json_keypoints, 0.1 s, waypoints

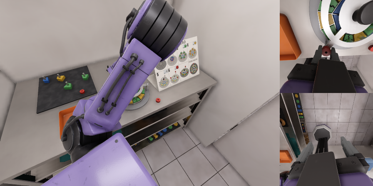R 388 -170 385, 0 0 -100, 0 -100 0, 94. L 284 464 92, 0 0 -100, 90 -44 0, 29. Base. Head 52 48. Camera 99 63 629, 41 53 -74, 79 -62 0
{"right": {"points": [388.1, -169.6, 504.7, 388.1, -112.6, 384.7, 388.2, -226.6, 384.7]}, "left": {"points": [283.6, 463.2, 212.2, 306.1, 453.0, 92.2, 261.6, 474.6, 92.2]}, "base": [0.0, 0.0, 0.000], "head": [0.906, 0.838]}

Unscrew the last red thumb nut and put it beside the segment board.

{"right": {"points": [388.0, -170.6, 504.6, 388.0, -113.4, 384.7, 388.1, -227.4, 384.5]}, "left": {"points": [284.0, 462.2, 212.1, 292.9, 466.8, 92.1, 274.6, 458.8, 92.1]}, "head": [0.891, 0.834]}
